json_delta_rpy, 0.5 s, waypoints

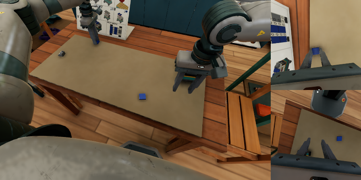R 425 -94 122, 1 0 -100, -10 99 0, 50. L 747 478 26, 0 -1 -100, -100 -9 0, 31. Base. Camera 123 20 514, 52 15 -84, 27 -96 0

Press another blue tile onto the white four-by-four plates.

{"right": {"position": {"x": -28.3, "y": 9.2, "z": -7.6}, "rotation": {"roll": 0.1, "pitch": 0.8, "yaw": 0.0}}, "left": {"position": {"x": 0.1, "y": -1.0, "z": 9.3}, "rotation": {"roll": 0.4, "pitch": 0.2, "yaw": 0.0}, "grip": 0.16}}
